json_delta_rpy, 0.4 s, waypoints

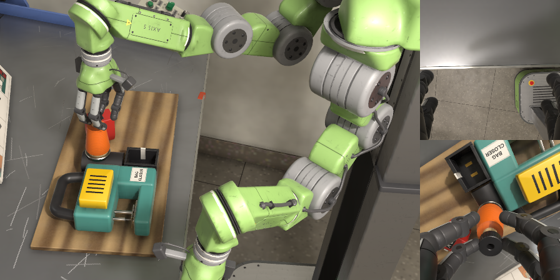R 556 58 180, 0 -1 -100, 45 89 -1, 22, tips 18 -19 147, 18 19 147, -18 20 147, -18 -19 147. L 339 449 87, 20 0 -98, -8 -100 -1, 126, tips 18 74 147, 18 -74 147, -18 -74 147, -18 74 147. Base. Camera 339 1061 1008, -2 -75 -66, -100 -3 6

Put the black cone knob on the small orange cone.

{"right": {"position": {"x": 14.0, "y": 9.3, "z": -0.4}, "rotation": {"roll": 0.5, "pitch": -0.3, "yaw": -55.4}, "thumb": {"thumb_x": 0.0, "thumb_y": 0.0, "thumb_z": 0.2}, "index": {"index_x": 0.0, "index_y": 0.0, "index_z": 0.3}, "middle": {"middle_x": 0.0, "middle_y": -13.0, "middle_z": -4.0}, "ring": {"ring_x": 0.0, "ring_y": 10.4, "ring_z": -3.2}}, "left": {"position": {"x": 0.3, "y": -0.1, "z": -0.3}, "rotation": {"roll": 0.0, "pitch": 0.1, "yaw": 0.0}}, "base": {"forward": 0.1, "left": 0.1, "turn_left": 0.0}}
